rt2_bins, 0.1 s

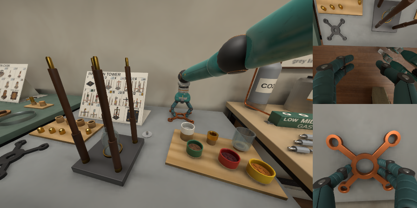R 519 -556 756, 0 2 -100, 79 61 1, 58, tips 0 -39 145, 12 36 146, -12 36 146. L 498 99 1061, 1 1 -100, -81 -59 -1, 51, tips 0 35 146, 12 -34 147, -12 -33 147. Base. Head -41 23. Camera 178 -60 1074, 70 -60 -39, -65 -76 0

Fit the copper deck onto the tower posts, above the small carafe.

0 128 128 135 128 128 128 168 128 128 128 128 128 128 128 128 128 128 128 128 128 128 128 150 128 128 128 128 128 128 128 128 128 128 128 128 128 128
